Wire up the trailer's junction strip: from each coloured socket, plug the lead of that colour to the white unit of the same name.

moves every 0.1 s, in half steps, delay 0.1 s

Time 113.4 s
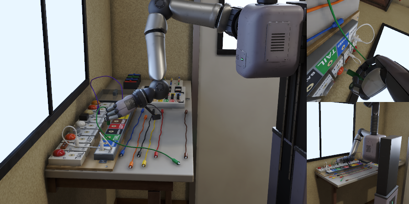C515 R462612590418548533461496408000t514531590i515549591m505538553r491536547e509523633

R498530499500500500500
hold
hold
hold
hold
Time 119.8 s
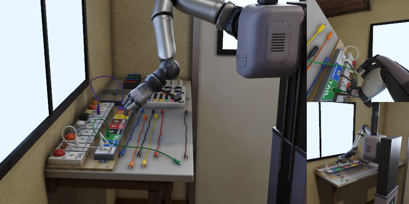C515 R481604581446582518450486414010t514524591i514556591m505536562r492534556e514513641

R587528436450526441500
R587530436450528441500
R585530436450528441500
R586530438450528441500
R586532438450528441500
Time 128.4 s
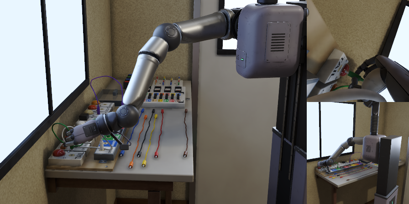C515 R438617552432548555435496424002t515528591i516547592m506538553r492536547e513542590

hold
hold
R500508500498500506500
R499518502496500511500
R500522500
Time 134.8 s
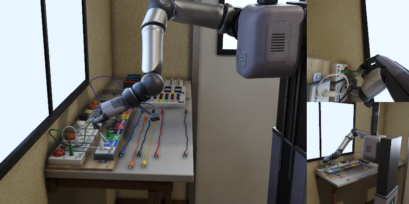C515 R466606552457586527420477445010t515523590i515556591m506536562r492534556e508521609

R626526551431542468500e497544604
R624526550431540468500e503552602
R625526548430540470500e510566601
R625526548432540471500
R627530549432542471500
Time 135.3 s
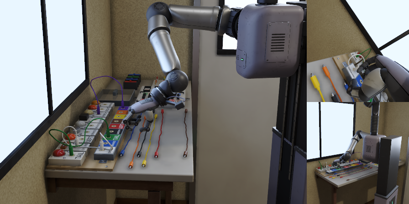C515 R491611561480598491404478481010t515523590i515556591m506536562r492534556e507529629

R630536546434540469500
R628544539441536474500e535600571
R621554528455528478500
R607560515469518485500
R589562505
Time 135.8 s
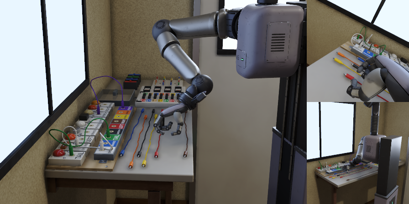C515 R515619569491589455401495512010t515523590i515556591m506536562r492534556e513546644

R566554497492504497500
R541536497
hold
R507506498
hold
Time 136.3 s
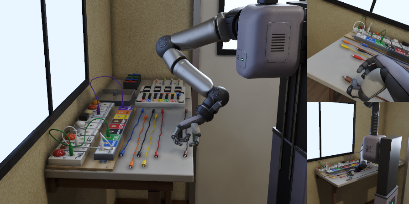C515 R528628570491586449401500516010t515523590i515556591m506536562r492534556e515559642

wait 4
R499500497
hold
hold
hold
R501514498
R501528498
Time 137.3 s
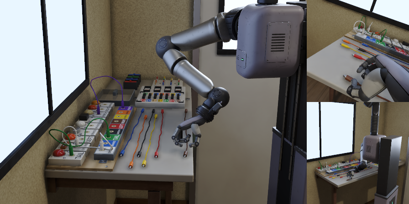C515 R528628569492586449401500516010t515523590i515556591m506536562r492534556e515559642

R501538498
R501534498
R501526498
R501518498
hold
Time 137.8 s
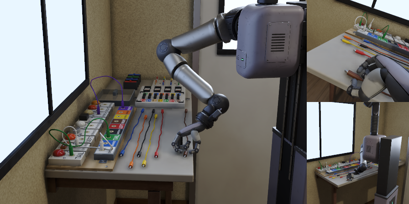C515 R528634569491586449401500516010t515523590i515556591m506536562r492534556e516562640

hold
hold
hold
Rt500504500i500495500
hold
hold
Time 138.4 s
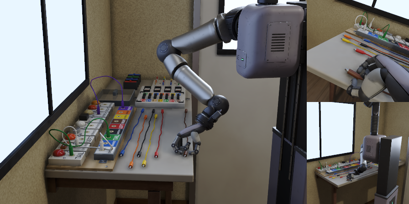C515 R528635569492586449401500516009t515524590i515555591m506536562r492534556e516562640

Rt499503500i500496500
Ri500496501
Ri500496500
Rt499499500i500499500
Rt500504498i501494497m500500498r500500498
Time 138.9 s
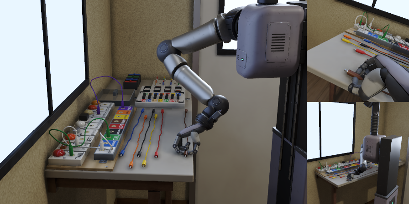C515 R527635569491586449401499516002t515528590i515549592m506536562r492534556e516562640

Rt501509496i502491495m500500497
Rt501510496i502490495r500500497
R494492500t501510496i502491495m500500497
R477470501m500500497r500500498e494472517
R455442502t501509496i501492496r500500498e491446533
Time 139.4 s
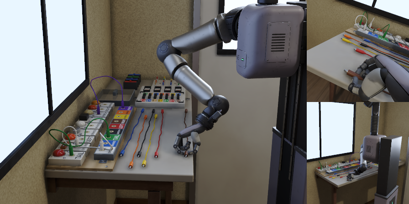C515 R528635569492586449401500516001t515528590i516547591m506536560r492534553e516562640

R435416504t500506497i499494497m500500497r500500498e489420545
R422402505t501504498i499496498r500500498e493404552
R416394512502498501500m500500497r500500498
R411398525509494503500r500500498
R411414559527488509500t500505498m500501498r500501498
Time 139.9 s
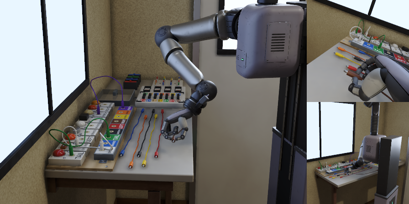C515 R516621570492586449401500516001t515528590i516547591m506536555r492534550e514548648

R408434591543480517500
R411452620556472521500e559402577
R412464637565468526500m500501499r499501499
R414472644569468526500t501506497i500494497
R414474648571466528500t501507497i501493497
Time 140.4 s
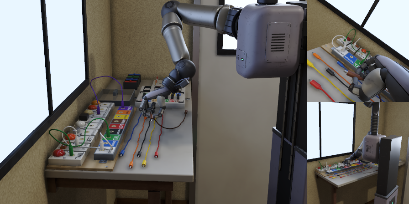C515 R498608588487595472401487501002t514528590i516547591m506537553r492535548e522527662

R415474646571466526500t501508496i501492496
R414476648573466527500t501507497i501494497e559452539
R416476649573466527500t501508496i501493496
R416476649573466527500t501507497i501494497
R416476649573466529500t501508496i502493496
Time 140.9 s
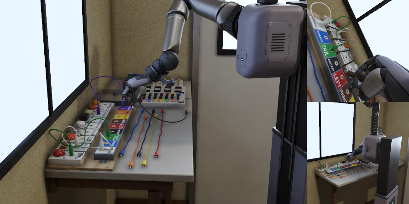C515 R480604618471595513408476469002t514528590i516547591m506538553r491536547e534516671

R414476648573466529500t501506498i501495498r500501499e526480511
R416476649573466527500t501505498i501496498e518492508
R416480649571468526500e513506511
R417486645569468526500e508522513
R424504633562470523500i500495497e499542515
